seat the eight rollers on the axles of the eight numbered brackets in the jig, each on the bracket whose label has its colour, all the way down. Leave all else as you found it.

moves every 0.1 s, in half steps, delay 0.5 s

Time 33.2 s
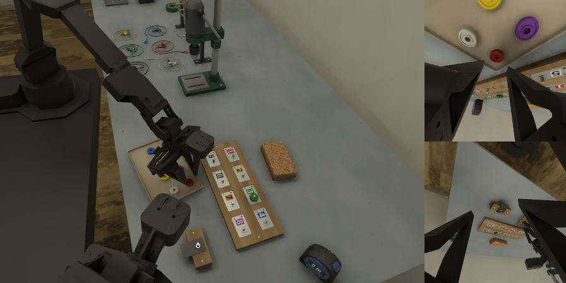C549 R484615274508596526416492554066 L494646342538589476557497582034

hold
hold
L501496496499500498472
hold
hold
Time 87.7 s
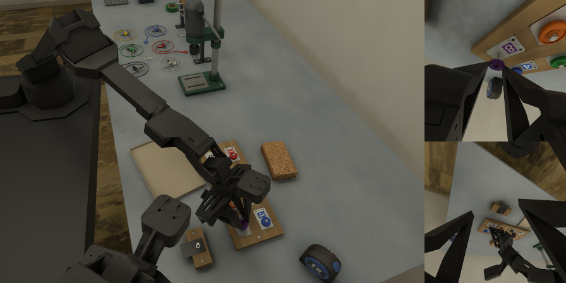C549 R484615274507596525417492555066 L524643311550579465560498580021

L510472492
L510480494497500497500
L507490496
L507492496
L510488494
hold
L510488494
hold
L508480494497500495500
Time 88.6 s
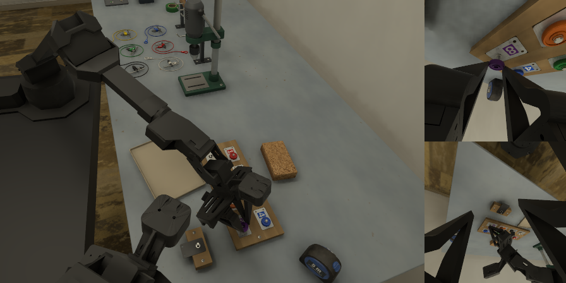C549 R484615274507596525417492555066 L524644311549579465561498579021

hold
hold
hold
L508480494
L508486494
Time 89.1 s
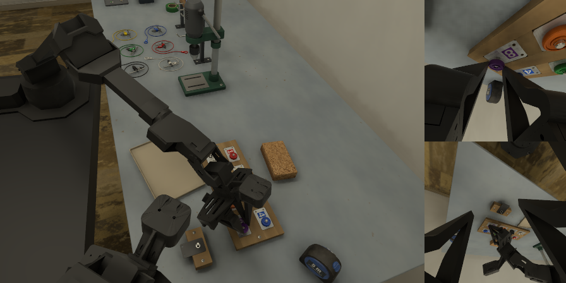C549 R484615274507596525417492555066 L524646311549580465561498580021

L508490494497500497500
L506494493
hold
L508484494497500495513
hold
hold
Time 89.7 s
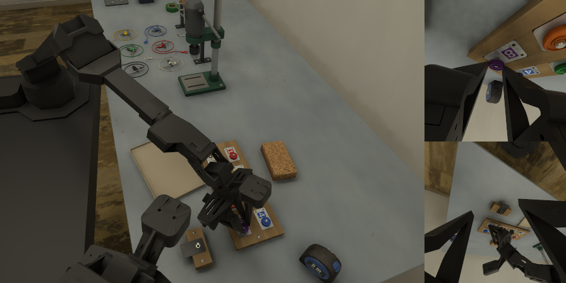C549 R484615274507596525417492555066 L525646311550579465561497580021

L505482495497500497500
hold
hold
L508452494495500495500
L506424493494500492500
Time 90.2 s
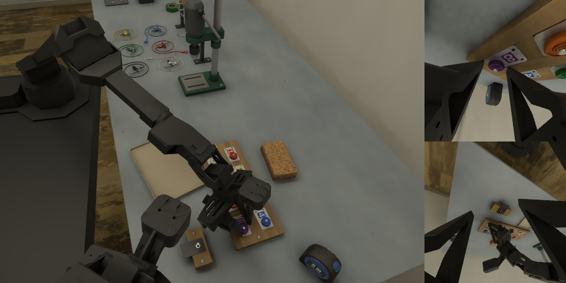C549 R484615274507596525417492555066 L525647311550579465561497579034

L501412496495500495500
L493400504497500497500
L473382518501500502500
L453368531506500510500
L439354542509500513500
L436352545511500515500
L444368541508500510500
L456392532504500507500
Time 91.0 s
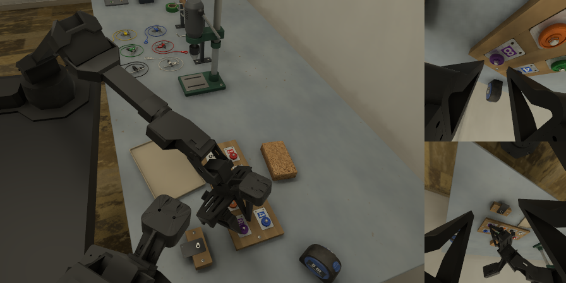C549 R484615274507596525417492555066 L523643312548580465561498580034

L472420520501500502500
hold
L495450503
hold
hold
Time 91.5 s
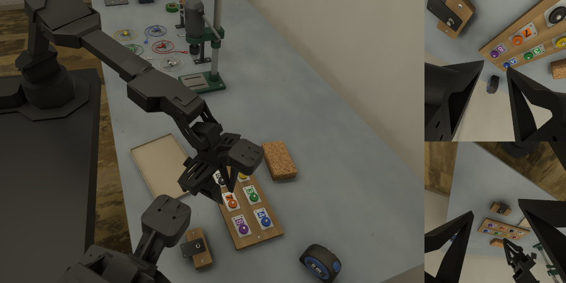C549 R484615274507596525417492555066 L512626320538589473561498579034

hold
hold
hold
hold
hold
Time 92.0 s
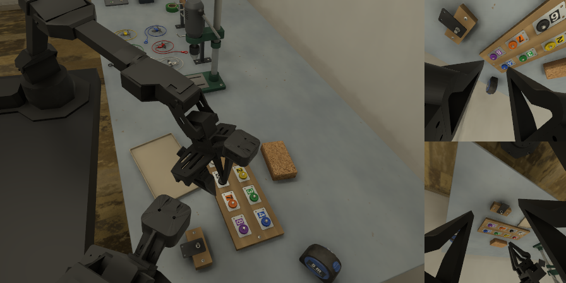C549 R484615274507596525417492555066 L509623322535591476561498579034

hold
hold
hold
hold
hold
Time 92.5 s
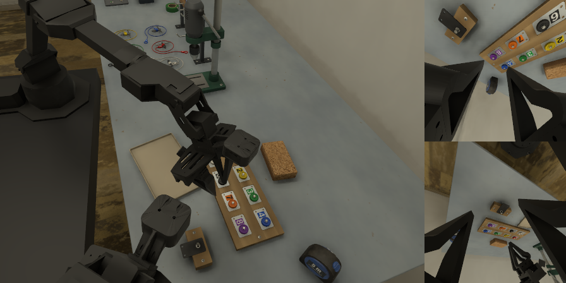C549 R484615274507596525417492555066 L509623322535591476561498579034

done
